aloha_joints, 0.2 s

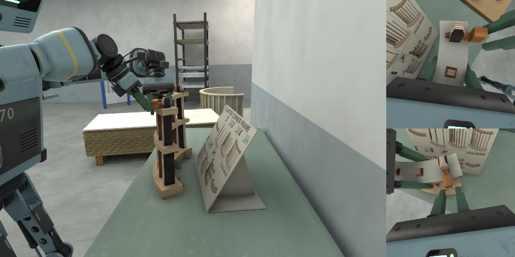R joints 109 23 -86 92 -103 69 40, 561 -18 326, 48 31 -82, 53 -85 -1, 23. L joints 103 28 -83 76 -78 66 -20, 590 65 296, 22 -52 -82, -92 -39 0, 56. Torso joints 508. Base. Camera 778 -782 471, -9 96 -27, 100 9 -2
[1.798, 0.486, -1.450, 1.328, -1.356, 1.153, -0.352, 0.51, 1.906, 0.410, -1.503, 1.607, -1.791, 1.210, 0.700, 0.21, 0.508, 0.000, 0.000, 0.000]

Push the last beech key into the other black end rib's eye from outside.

[1.798, 0.486, -1.450, 1.327, -1.356, 1.153, -0.353, 0.42, 1.904, 0.422, -1.504, 1.628, -1.794, 1.211, 0.709, 0.21, 0.508, 0.000, 0.000, 0.000]
